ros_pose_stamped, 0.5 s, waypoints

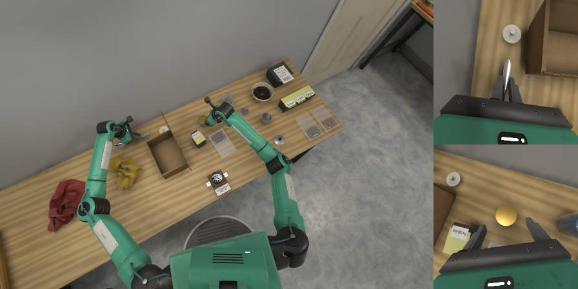R 773 -92 82, 35 35 -87, 70 -71 0, 90. L 769 305 57, 8 -43 -90, -98 -19 0, 13. Base. Camera 194 -7 1221, 34 -8 -94, -24 -97 0
right_pose: {position: {x: 0.7727, y: -0.0923, z: 0.0818}, orientation: {x: -0.894, y: -0.366, z: -0.239, w: 0.100}}
right_gripper: {position: 0.0900}
left_pose: {position: {x: 0.7691, y: 0.3051, z: 0.0573}, orientation: {x: 0.752, y: -0.619, z: 0.174, w: 0.145}}
left_gripper: {position: 0.0129}
base: {forward: 0.0000, left: 0.0000, turn_left: 0.000}

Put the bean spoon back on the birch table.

right_pose: {position: {x: 0.7762, y: -0.0910, z: 0.0725}, orientation: {x: -0.894, y: -0.367, z: -0.237, w: 0.099}}
left_pose: {position: {x: 0.7843, y: 0.2789, z: 0.0170}, orientation: {x: 0.747, y: -0.625, z: 0.172, w: 0.146}}
left_gripper: {position: 0.0000}
base: {forward: 0.0000, left: -0.0001, turn_left: 0.000}
